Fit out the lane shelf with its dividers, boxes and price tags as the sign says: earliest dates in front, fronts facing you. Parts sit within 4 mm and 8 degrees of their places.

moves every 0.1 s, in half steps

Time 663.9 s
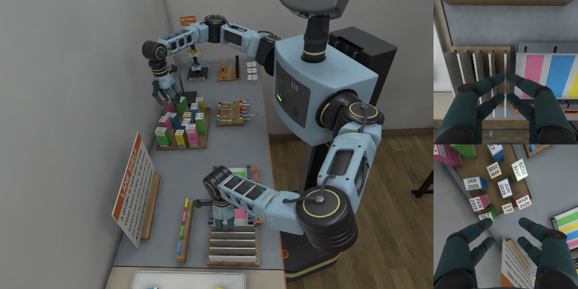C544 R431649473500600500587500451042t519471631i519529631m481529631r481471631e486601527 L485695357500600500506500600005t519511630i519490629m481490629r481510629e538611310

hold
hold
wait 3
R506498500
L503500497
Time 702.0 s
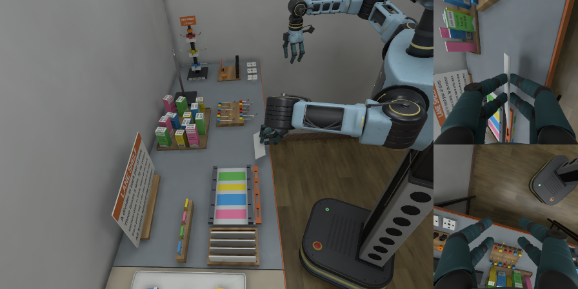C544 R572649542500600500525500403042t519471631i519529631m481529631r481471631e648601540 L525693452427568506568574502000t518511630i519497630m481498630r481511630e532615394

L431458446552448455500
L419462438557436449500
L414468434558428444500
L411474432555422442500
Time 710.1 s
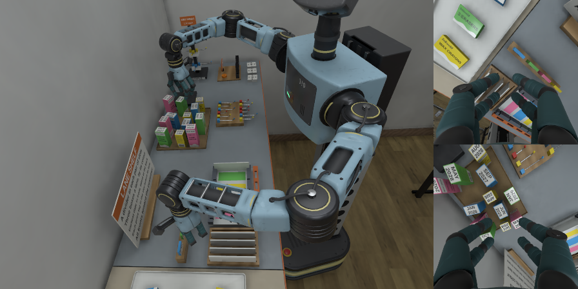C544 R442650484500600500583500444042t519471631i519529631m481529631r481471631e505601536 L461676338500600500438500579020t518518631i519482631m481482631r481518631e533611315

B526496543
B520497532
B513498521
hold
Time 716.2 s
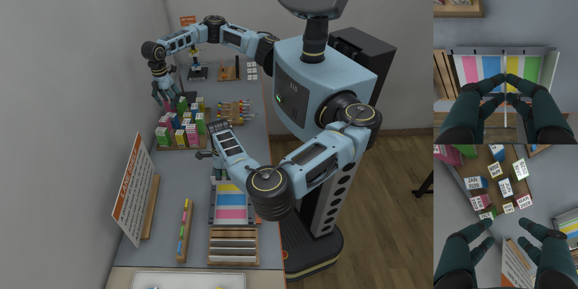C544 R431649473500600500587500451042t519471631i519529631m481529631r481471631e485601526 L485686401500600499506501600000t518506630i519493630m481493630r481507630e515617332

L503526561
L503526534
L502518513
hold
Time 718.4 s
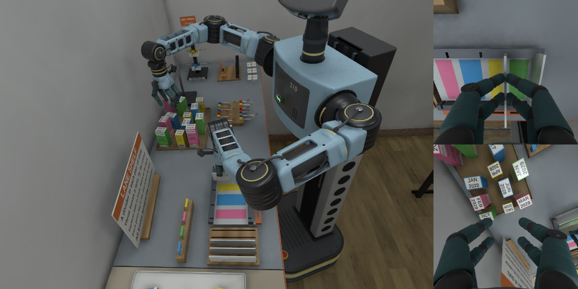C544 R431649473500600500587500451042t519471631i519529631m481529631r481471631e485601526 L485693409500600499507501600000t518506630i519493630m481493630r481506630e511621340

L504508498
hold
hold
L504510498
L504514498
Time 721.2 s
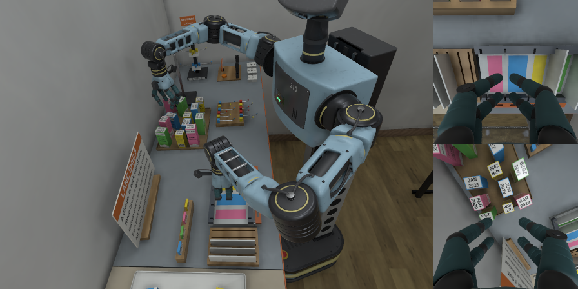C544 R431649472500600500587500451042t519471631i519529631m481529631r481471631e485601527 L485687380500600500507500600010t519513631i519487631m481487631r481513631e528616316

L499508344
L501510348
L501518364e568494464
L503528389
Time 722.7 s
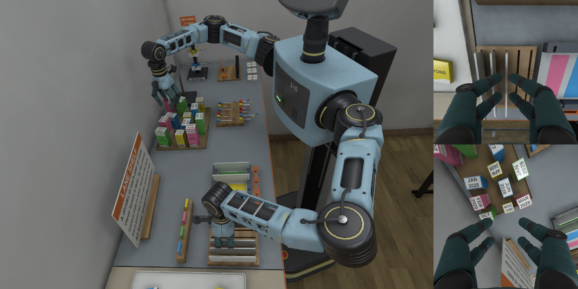C544 R431649472500600500587500451042t519471631i519529631m481529631r481471631e485601527 L484695344500600500506500600011t519513631i519486631m481486631r481513631e546616305

hold
hold
hold
L502504501
L502512501
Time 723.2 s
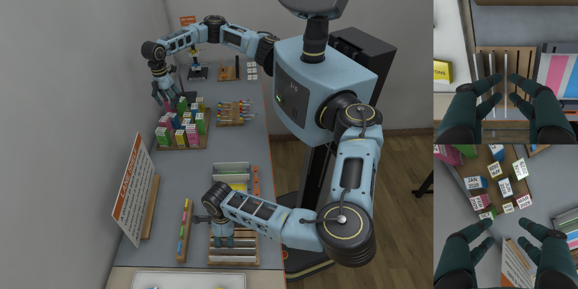C544 R431649472500600500587500451042t519471631i519529631m481529631r481471631e485601527 L484695344500600500506500600011t519513631i519486631m481486631r481513631e546616306

L502520501
L503526503t500494500i500504500m500505500r500495500
L503522503
L502516501t500494500m500505500r500495500
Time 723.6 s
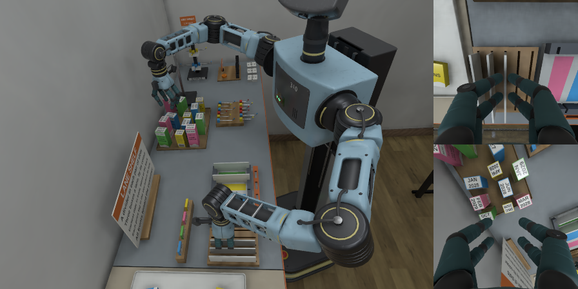C544 R431649472500600500587500451042t519471631i519529631m481529631r481471631e485601527 L484698344500600500506500600007t519511631i519488631m481488631r481512631e545618306

Lt500495500i500504501m500505500r500495500
L501502498t500499500i500504501m500501500r500495500
Lt500494497i500507497m500508496r500492497
Lt500485491i500521487m500523487r500479487
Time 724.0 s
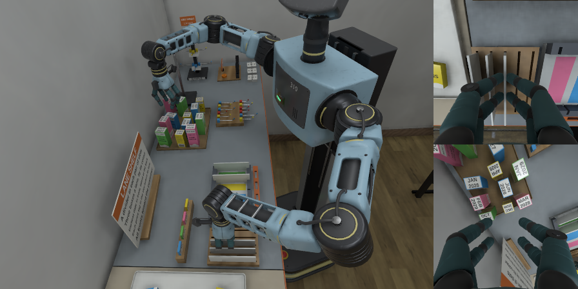C544 R431649472500600500587500451042t519471631i519529631m481529631r481471631e485601527 L484699344500600500506500600001t518507632i519490632m481491632r481507632e545618306

Lt500477485i500533476m500534476r500468476
L501500498t500476484i500535474m500536473r500466474
Lt500477485i500534475r500467475
Lm500535474
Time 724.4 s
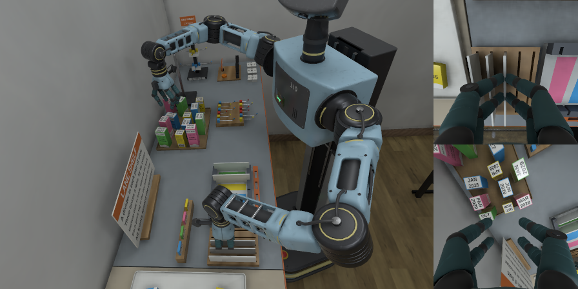C544 R431649472500600500587500451042t519471631i519529631m481529631r481471631e485601527 L484700344500600500506500600000t519505630i519492630m481492631r481505630e545618306

Lt500478486
hold
L503498500
L503492500
L503482500
L502464504
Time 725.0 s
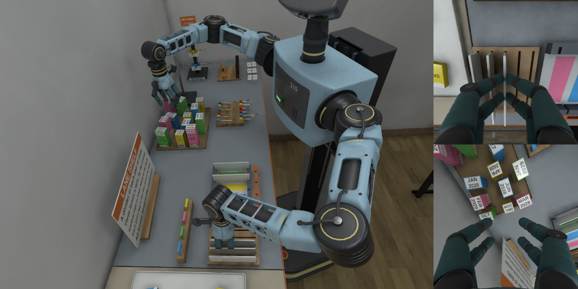C544 R431649472500600500587500451042t519471631i519529631m481529631r481471631e485601527 L484698344500600500506500600000t519505630i519492630m481492631r481505630e545618306

L503446515
L502434541
L503434571
L502446605
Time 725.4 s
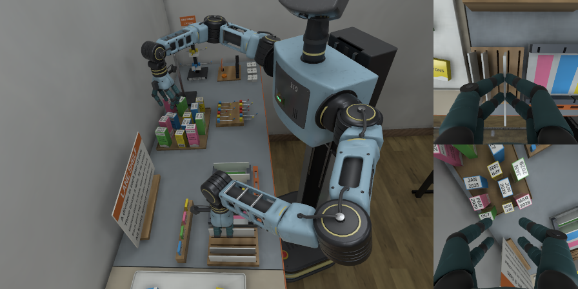C544 R431649472500600500587500451042t519471631i519529631m481529631r481471631e485601526 L484690349500600500506500600000t519505630i519492630m481492631r481505630e545615306

L503462629e429490537
L504478643e415494551
L504488649
L506496650
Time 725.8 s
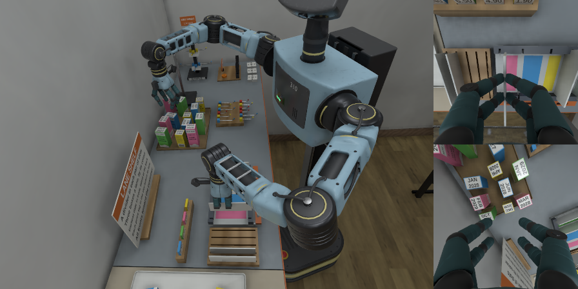C544 R431649472500600500587500451042t519471631i519529631m481529631r481471631e485601526 L484685373500600499506501600000t519505630i519492630m481492631r481505630e532614313

L506500647
L504510630t500478487i500535474
L505520607
L504528572
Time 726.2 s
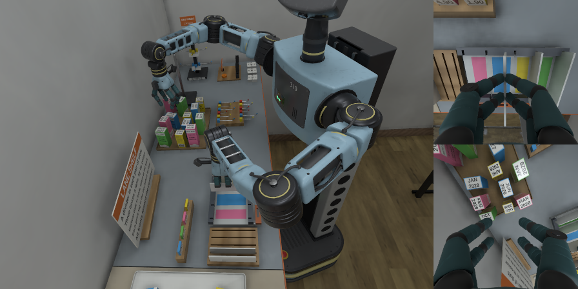C544 R431649473500600500587500451042t519471631i519529631m481529631r481471631e485601527 L484687393500600499506501600000t519505630i519492630m481492631r481505630e519616326

L505528541
L504520517
L503510505
hold
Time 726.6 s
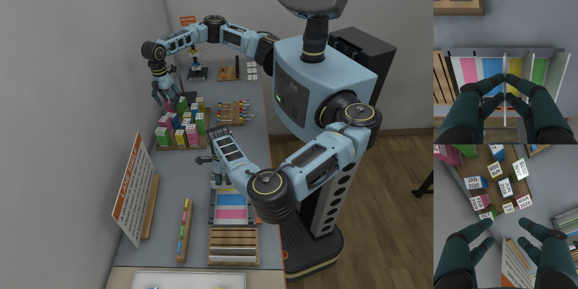C544 R431649472500600500587500451042t519471631i519529631m481529631r481471631e485601526 L485690397500600499506501600000t519505630i519492630m481492631r481505630e516619330

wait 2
L501500498
L503502500497500500500
L503504500
L503508500496502499500
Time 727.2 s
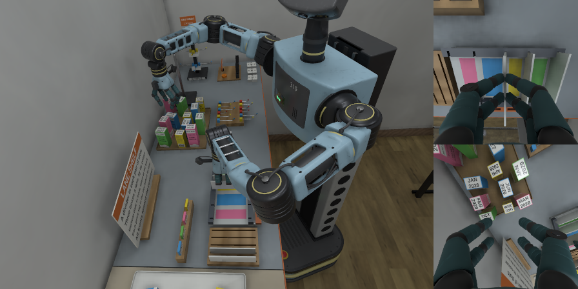C544 R431649473500600500587500451042t519471631i519529631m481529631r481471631e485601527 L484690397500600499506501600000t519505630i519492630m481492631r481505630e516619330

L503512500
L503516500
L503518500499500502500
L503516500
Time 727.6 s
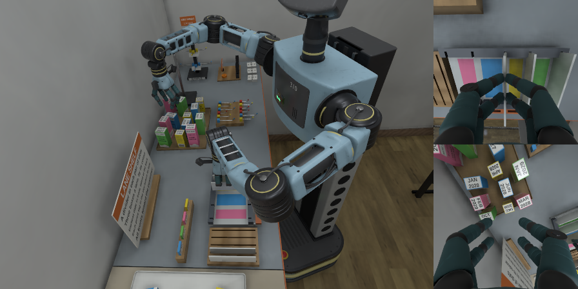C544 R431649473500600500587500451042t519471631i519529631m481529631r481471631e485601527 L484693397501600497507503600000t519505630i519492630m481492631r481505630e516620331

L501512498
hold
hold
hold
L504510498i500535473r500468476
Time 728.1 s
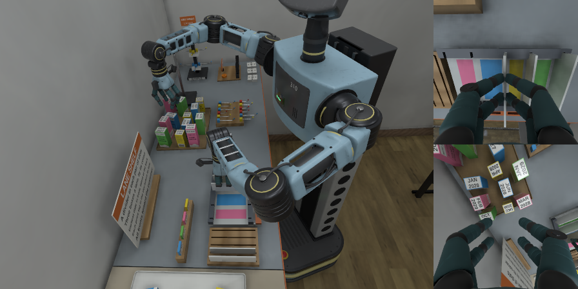C544 R431649473500600500587500451042t519471631i519529631m481529631r481471631e485601526 L484694397500600497507503600000t519505630i519492630m481492630r481505630e515620331

L504514498
L504520498
L504524498
L504524498
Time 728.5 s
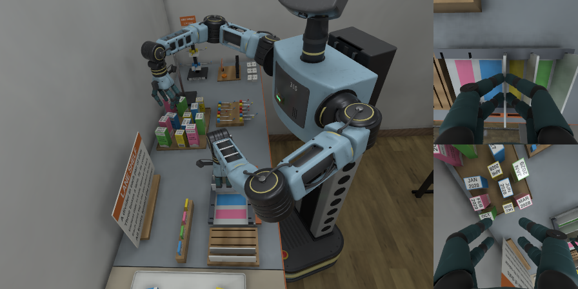C544 R431650473500600500587500451042t519471631i519529631m481529631r481471631e485601526 L484696397500600497507503600000t519505630i519492630m481492630r481505630e515621332

L504522498
L504518498502500501500
hold
Lt500479488
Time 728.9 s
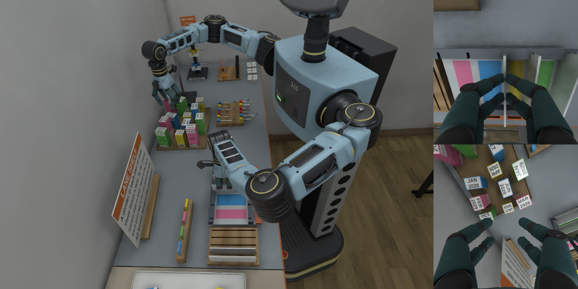C544 R431649473500600500587500451042t519471631i519529631m481529631r481471631e485601526 L485697397500600497506503600000t519505630i519492630m481492630r481505630e516622332

Lt500477485i500533476r500467475
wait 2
L501510498
L503508497t500483490i500527483m500528483r500474483
L501504498t500494497i500510495m500510495r500490495
L501500498t500501500i500499500m500499500r500501500
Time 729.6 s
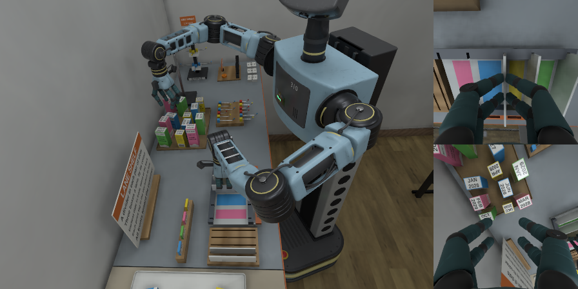C544 R431649473500600500587500451042t519471631i519529631m481529631r481471631e485601526 L484697397500600497507503600000t519506630i519491630m481491631r481506630e516622332

L501498498t500503500i500497500m500497500r500503500
L503492497t500504500i500496500m500496500r500504500
L503474497
L502456491i500499500m500499500
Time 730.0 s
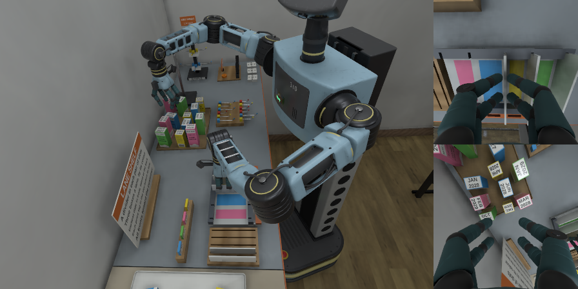C544 R430649473500600500587500451042t519471631i519529631m481529631r481471631e485601526 L484695397500600497507503600006t519510630i519487631m481488631r481510630e516621331

L502444473t500502500r500503500
L502444449t500503500m500499500
L500460413t500503500
L501478385t500502501i500499501r500502501
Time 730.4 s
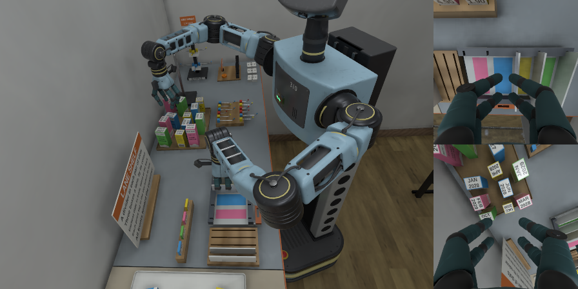C544 R431649473500600500587500451042t519471631i519529631m481529631r481471631e485601527 L484687389500600498506502600009t519513630i519487631m481487631r481512631e519617325

L501494364501500498500e579484420
L501504354e588486422
L501506351503498500500e587486432
L501510351
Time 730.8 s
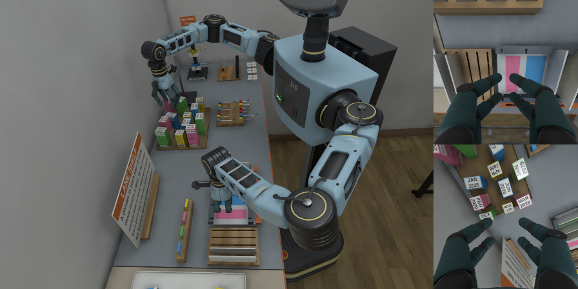C544 R431649472500600500587500451042t519471631i519529631m481529631r481471631e485600527 L484687366500600499506501600011t519513631i519486631m481487631r481514631e533614313

L500508352
L500510358
L502518375500500500500
L502528399
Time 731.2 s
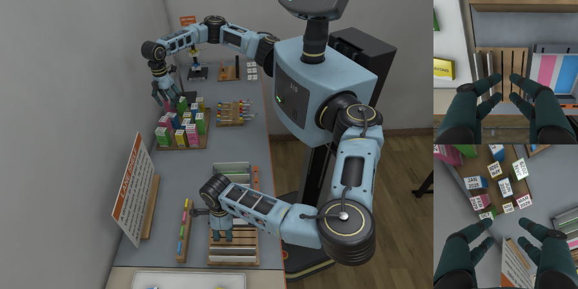C544 R431649472500600500587500451042t519471631i519529631m481529631r481471631e485601527 L484690344500600500506500600011t519513631i519486631m481487631r481514631e546614306

L502532433
L501532462
L502522483
L502512494
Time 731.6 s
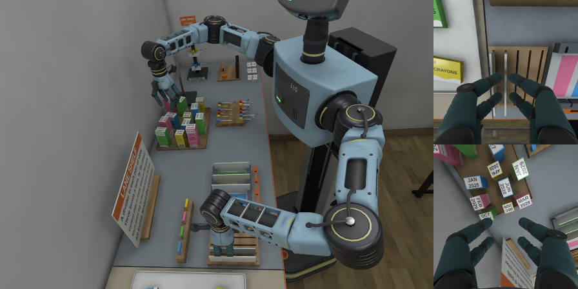C544 R431649472500600500587500451042t519471631i519529631m481529631r481471631e485601526 L484694337500600500506500600011t519513631i519486631m481487631r481514631e549616304

hold
hold
hold
L502506501
L500512503
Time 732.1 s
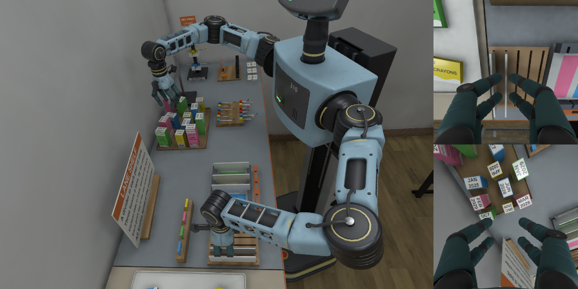C544 R431649472500600500587500451042t519471631i519529631m481529631r481471631e485601526 L484695337500600500506500600011t519513631i519486631m481487631r481514631e549616304

L502522504
L502526504t500495500i500506499m500504500r500494499
L503524503
L503516500t500495500i500506500m500504500r500494500
